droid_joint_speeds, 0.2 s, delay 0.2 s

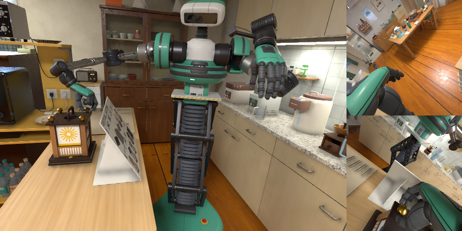R joints -39 77 34 79 111 -105 -125, 249 -545 1064, 0 0 -100, -32 95 0, 24, tips 15 25 124, 24 64 125, 6 65 125, -10 40 66, -21 39 60. L joints 61 33 -35 103 41 -103 37, 535 167 1268, 0 0 -100, -100 0 0, 96, tips 15 12 123, 21 -106 124, 4 -106 125, -13 -107 122, -28 -104 102. Torso joints 436. Base. Camera 1145 -35 1367, -95 -8 -32, -10 99 6

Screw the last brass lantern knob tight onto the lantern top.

[0.00, 0.00, 0.01, 0.01, 0.00, 0.00, 0.01, 0.95, 0.000, 0.000, 0.000, 0.001, -0.006, -0.001, 0.000, -0.005, -0.003, 0.000, 0.000, -0.009, 0.002, -0.001, -0.008, 0.00, 0.00, 0.00, 0.00, 0.00, 0.00, 0.00, 0.00, 0.000, 0.000, 0.000, 0.000, 0.000, 0.000, 0.000, 0.000, 0.000, 0.000, 0.000, 0.000, 0.000, 0.000, 0.000, 0.000, 0.000, 0.000, 0.00]
